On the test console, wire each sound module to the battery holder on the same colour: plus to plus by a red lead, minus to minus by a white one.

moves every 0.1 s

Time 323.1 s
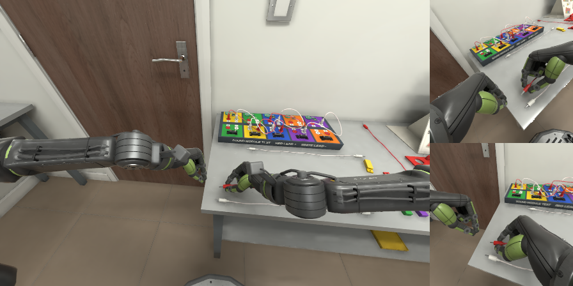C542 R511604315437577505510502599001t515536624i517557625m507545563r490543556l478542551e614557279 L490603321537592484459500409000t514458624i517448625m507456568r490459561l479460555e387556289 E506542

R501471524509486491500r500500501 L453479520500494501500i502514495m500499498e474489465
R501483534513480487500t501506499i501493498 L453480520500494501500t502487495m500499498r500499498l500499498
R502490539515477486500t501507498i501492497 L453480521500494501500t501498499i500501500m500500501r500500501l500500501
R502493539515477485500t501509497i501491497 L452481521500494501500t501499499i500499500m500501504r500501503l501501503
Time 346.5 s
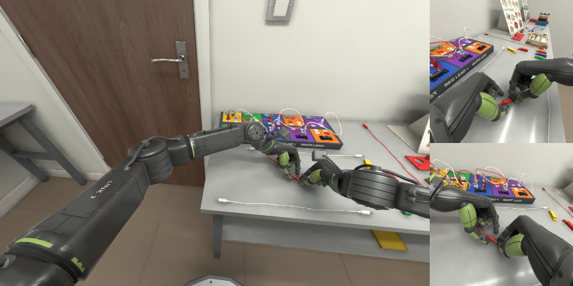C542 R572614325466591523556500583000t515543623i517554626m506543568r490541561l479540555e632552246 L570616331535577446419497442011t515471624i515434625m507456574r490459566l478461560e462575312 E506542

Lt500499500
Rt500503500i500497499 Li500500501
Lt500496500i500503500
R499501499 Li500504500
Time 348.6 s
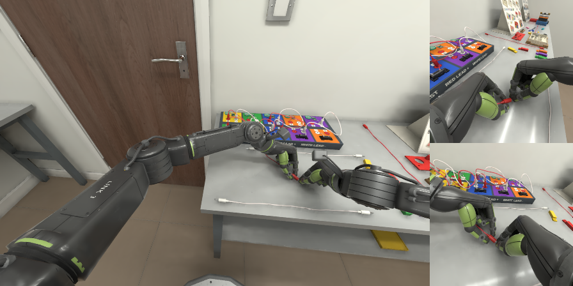C542 R572614325466591523556500583000t515545624i516553626m506543568r490541561l479540555e632552246 L569616331535577446419496442003t515469624i517447625m507456566r490459559l479460554e462575312 E506542

hold
hold
L500499499
Le502495501
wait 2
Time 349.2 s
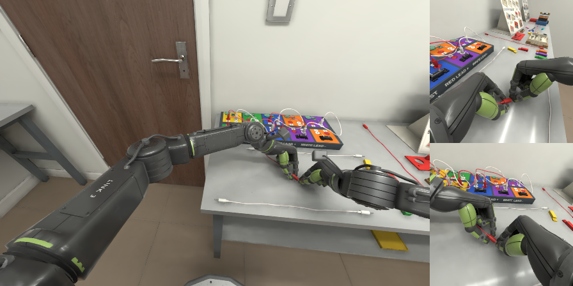C542 R572614325466591523556500583000t515545624i516553626m506543568r490541561l479540555e632552246 L570617331535577446419496442003t515469624i517447625m507456566r490459559l479460554e462574313 E506542

hold
Lt500497499i500503499
L499499498t500501500i500501500
Lt500502500i500498500
Lt500504500i500496500
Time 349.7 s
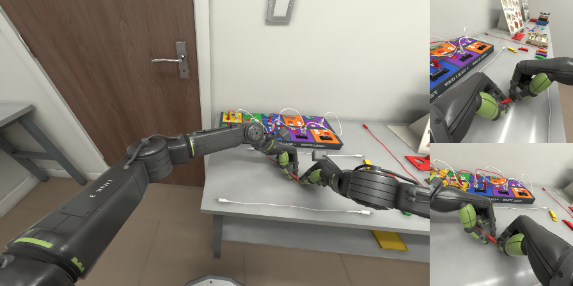C542 R572614325466591523556500583000t515545624i516554626m506543568r490541561l479540555e632552246 L569617331535577446419496442005t515471624i516446626m507456566r490459559l479460554e462574313 E506542

Lt500503500
hold
hold
hold
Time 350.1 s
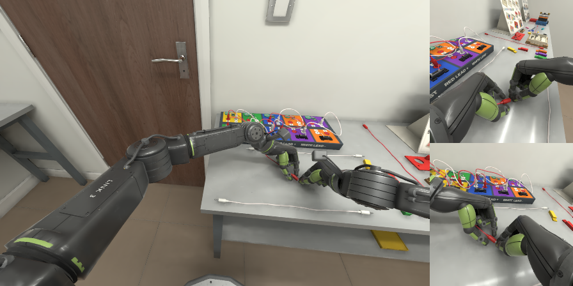C542 R572614325466591523556500583000t515545624i516554626m506543568r490541561l479540555e632552246 L570617331535577446419496442009t515473624i516443626m507456566r490459559l479460554e462574313 E506542

hold
hold
L498499499
hold
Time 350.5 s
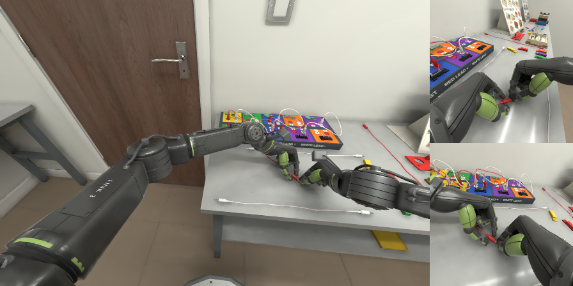C542 R572614325466591523556500583000t515545624i516554626m506543568r490541561l479540555e632552246 L569617331535577446419496442009t515473624i516443626m507456566r490459559l479460554e462574313 E506542

Lt500499500i499498500m500500501r500500501l500500501
hold
Li499497500
Lt500497500
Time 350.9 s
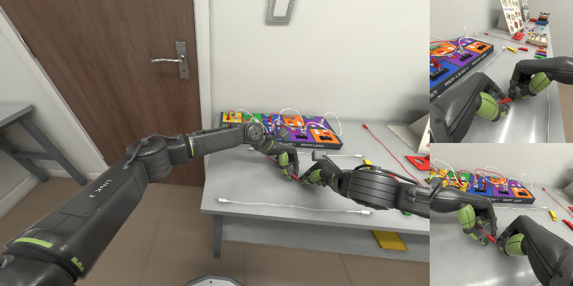C542 R572614325466591523556500583000t515545624i516554626m506543568r490541561l479540555e632552246 L569617331535577446419496442009t515473624i516442625m507456567r490459560l479460554e462574313 E506542

Lt500497500
Lt500494500i501503500m499500507r500501506l500501505
Lt500495500
Lt500495500i501504500
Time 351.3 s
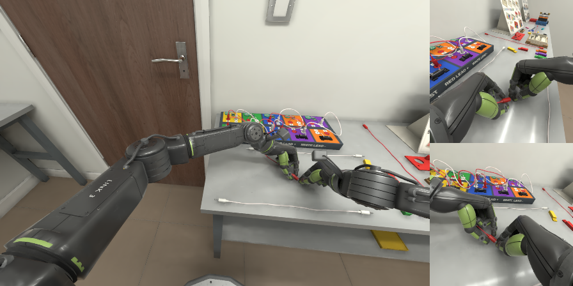C542 R572614325466591523556500583000t515545624i516554626m506543568r490541561l479540555e632552246 L569617331535577446419496442003t515468624i516443625m506457572r491460565l479461558e462574313 E506542

Lt499500500i500502500m500500502
Lt500494498i500505498r500500499
Lt500489497i501510497m500500497r500500497l501499498
Lt500491498i501507498
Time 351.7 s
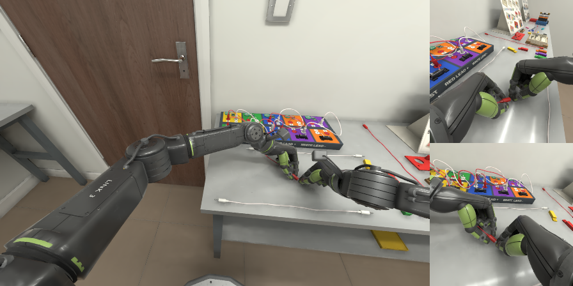C542 R572614325466591523556500583000t515545624i516554626m506543568r490541561l479540555e632552246 L569617331535577446419496442001t515466624i516444625m506456573r491460565l479461559e462574313 E506542

Lt500494498i501506498m500500497r500500497l501500497
Lm500500497r500500497l500500498
Lm500500497l500500498
Lm500500497r499499498l500500498
R501494496t500506498i501493497 L499498499t500493498i501507498m500500497r499499498l500499498
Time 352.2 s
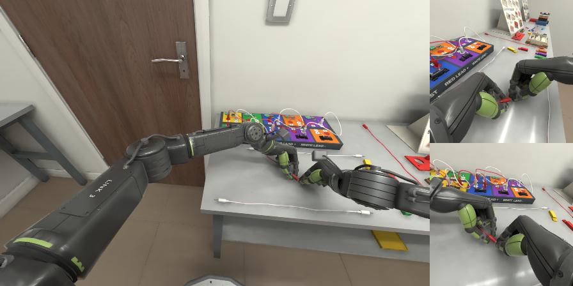C542 R572614325466591523556500583000t515545624i516554626m506543568r490541561l479540555e632552246 L569617331535577446419496442001t515466624i516444625m506456568r490460561l479460555e462574313 E506542

R506482491 L499497499t500492498m500500497
R515469491500496499500t501507498i502491497 L499490499r500499498l500499498
R525463495499489499500t502508497i502490496m500501499r500501499l500500499 L499477498
R533462502499483499500t502510497i502489496m500501498r500501498 L498467499501501500500
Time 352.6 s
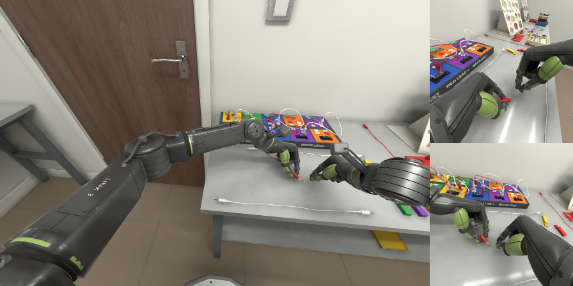C542 R579604323466592520550500586000t515544624i517554626m506544568r490541561l479540555e634552234 L569612330535577446419496442001t514465624i516444626m506456566r490459558l478459553e461572313 E506542

R538462508499480499500t501511496i501488495l500501498 L496463500502502500500
R541461511499478498500t502512495i502487495m500500498r500501498 L486465504507504501500
R541461511499476498500t502513495i503486495m500500498 L472470508515508502500
R531469507500481499500t501505498i501493498m500500497r500501497l500501498 L460476511521512503500t501491498i501509497m500499498r500499499e470479505
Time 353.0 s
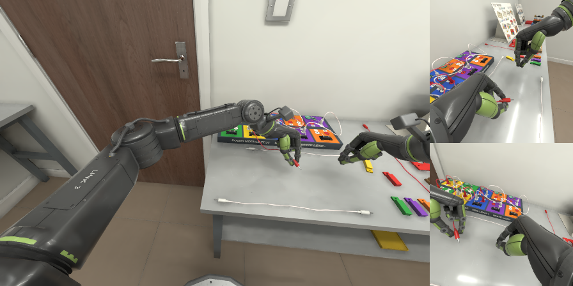C542 R596588327463593507522501598000t515545624i517554626m506544566r490542558l478541553e634553227 L563599333531583454415502447000t514465624i516444626m506456566r490459558l478459553e455563315 E506542

R513483503501490500500t501502499i500496499m500500499r500500499l500500499 L456482512523515504500t502490497i502510496r500499498l500499499e468480503
Rm500500501r500499501l501499501 L455485512524515504500t502488497i502512496
Rm500500503r500499502 L455486512524515504500t502487496i502513495m500500499r500499499
Rt501503499r500500502l501499502 L454486513525515504500t502485495i502514494l500500499
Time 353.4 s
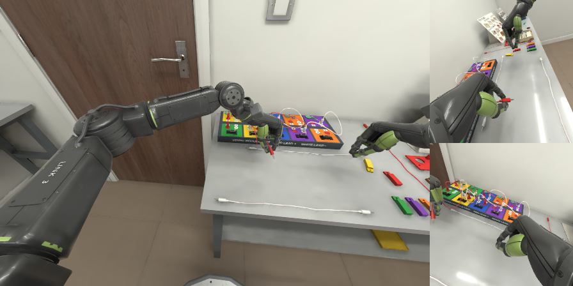C542 R600583327462593505513500599000t515544624i516555626m506544566r490542559l479540553e634552228 L544592340519596481406512469000t515465624i516444626m506455564r490457557l478458552e440556316 E506542

L454488513525515504500t502485495i503515494
Rm500500501l500500501 L454488512524515504500e464490493
Rr500500501 L454488512524515504500
L454488512525515504500
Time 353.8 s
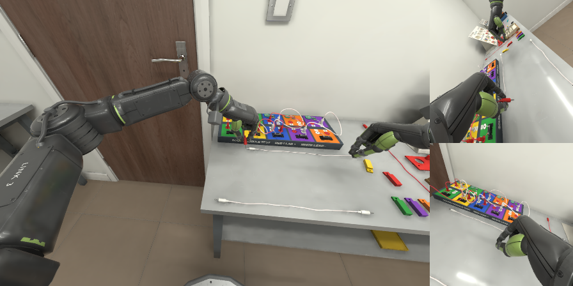C542 R600584327463593505513500599000t515543624i517555626m506544567r490542560l479540554e634552228 L524588347513598514401514496000t514465624i517445625m506455563r490457556l478458551e424553313 E506542

L453489512525515504500t502487496i501513495m500500499
Ri501496499 L453489513524514504500t502486495i501514494
L453489513524514504500t502490497i501510496r500500499
Rt500502499 L463492510519511504500t502493498i501506498e474500486
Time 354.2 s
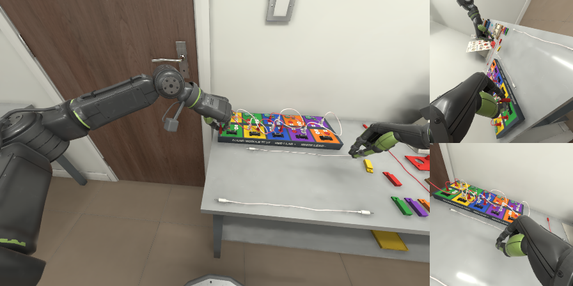C542 R600584327463593505513500599000t515543624i517555626m506544568r490542560l479540555e635553228 L505583355514588546402505521000t514465624i516444625m506455563r490457556l478458551e408555307 E506542

L482496504509506502500m500500501r499500500l501500501
R500499499 Li501507498
Ri500497499 L500500500500500500500r500500501
Lt501494498
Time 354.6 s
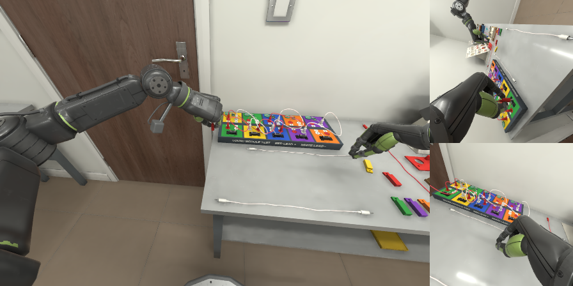C542 R600584327463593505513500599000t515543624i517554626m506544568r490542560l479540555e635553228 L501582356516584552404502526001t515465624i516443626m506455563r490457557l478458552e405555305 E506542

Lm500500501
hold
hold
hold
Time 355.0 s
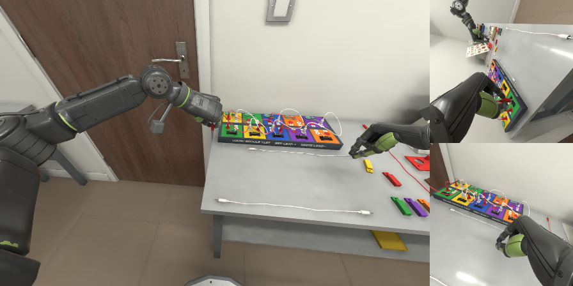C542 R600584327463593505513500599000t515543624i517554626m506544568r490542560l479540555e635553228 L500582356515584552403502526001t514465624i516444626m506455564r490457557l478458552e405555305 E506542

R498498498
hold
R499498499
hold
B501499500
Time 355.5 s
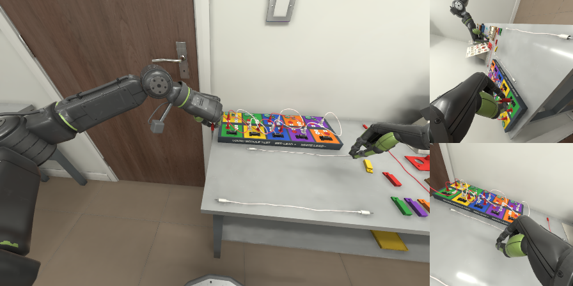C542 R600584327463593505513500599000t515543624i517554626m506544568r490542560l479540555e635553227 L501582356515584552403502526001t514465624i516444626m506455564r490457557l478458552e405555305 E506542

B505494500
B513483500
B522471500
B530461500
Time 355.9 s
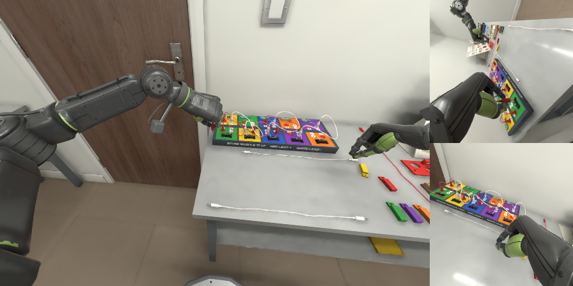C542 R601583327463593505513499599000t515543624i517554626m506544568r490542560l479540555e634553227 L501582357516584552403502526001t514465624i516444626m506455564r490457557l478458552e404555304 E506542

B534455500
B536453500
B535455500
B531460499
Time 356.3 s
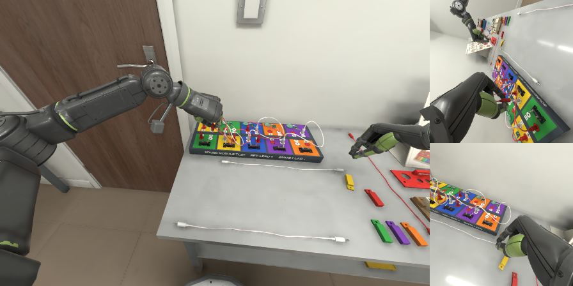C542 R600584327462593505513500599000t515543624i517554626m506544568r490542560l479540555e632553226 L500582356515584552403502526001t514465624i516444626m506455564r490457557l478458552e402555303 E506542

B524469500
B516480500
B507491500
hold
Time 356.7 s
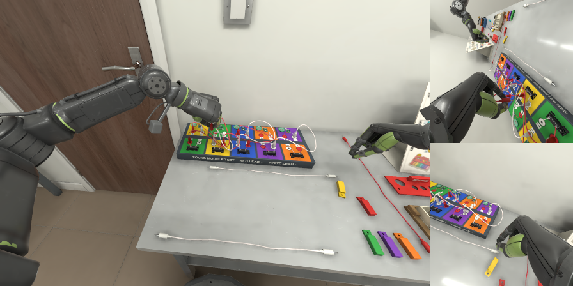C542 R599584327462593505513500599000t515543624i517554626m506544568r490542560l479540555e634553227 L499582356515584552403502526001t514465624i516444626m506455564r490457557l478458552e403555303 E506542

hold
hold
hold
hold
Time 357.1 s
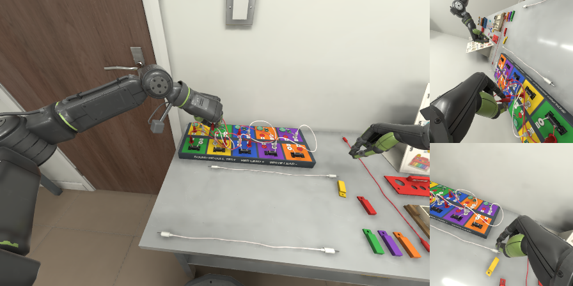C542 R600584327463593505513500599000t515543624i517554626m506544568r490542560l479540555e635553227 L501582356515584552403502526001t514465624i516444626m506455564r490457557l478458552e405555305 E506542

hold
hold
R497498499500499500500 L499499502
R490498501500496500500 L502504522
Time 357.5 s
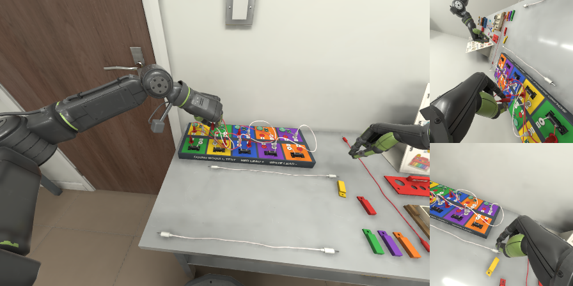C542 R600584327462593505512500599000t515543624i517554626m506544568r490542560l479540555e635553228 L501582358516584552403502526001t514465624i516444626m506455564r490457557l478458552e406555305 E506542

R482499504500491500500 L505509543
R478500506500489500500 L505513552500499499500t501492498i501508497
R477499505500489500500 L505515549t501491498i501510497m500500499
R476498504500489500500 L503520535t502489497i502511496r500500499e524509509
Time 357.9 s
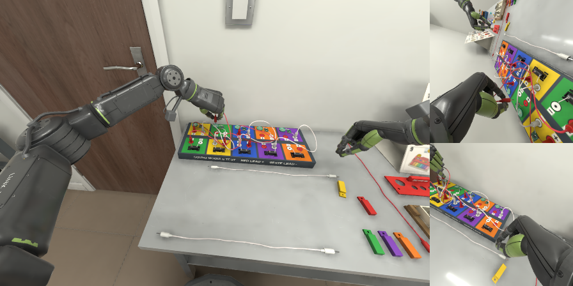C542 R590584329462593498496500600000t515543624i517554626m506544568r490542560l479540555e634550233 L504589378516585551403503525001t514465624i516444626m506455564r490457557l478458552e418559310 E506542

R476498503500489500500 L501524521t502487496i502512495l500500499e515510505
R477498504500489500500 L500526509t502486495i502514494e506512501
R479498504501490500500 L499525503t502491497i502509497m500500499
R486498502501494500500 L499515500t501493498i501506498
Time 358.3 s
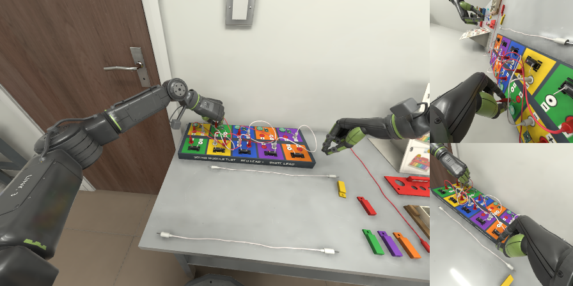C542 R582584331463593493481500598000t515543624i517554626m506544568r490542560l479540555e633548239 L504600382515584552403502525001t514465624i516444625m506455563r490457556l478458551e422564312 E506542

R495499500500498500500 L499505499501499500500i501507498m500500501l500500501
Lr500500501
R499499499 Ll501500501
hold
hold
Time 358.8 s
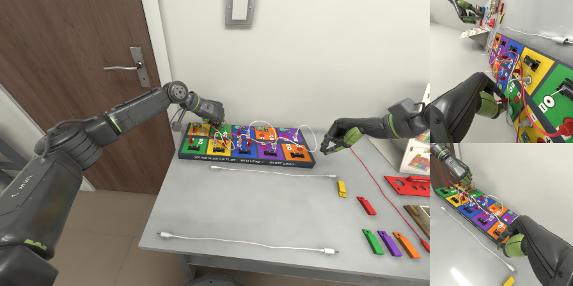C542 R581584331463593493480500598000t515543624i517554626m506544568r490542560l479540555e633548240 L504601382515584552403502524001t514465624i516444626m506455564r490457557l479458552e421565312 E506542

hold
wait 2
L499502500
R499499500 L500505500501500499500
L500505499
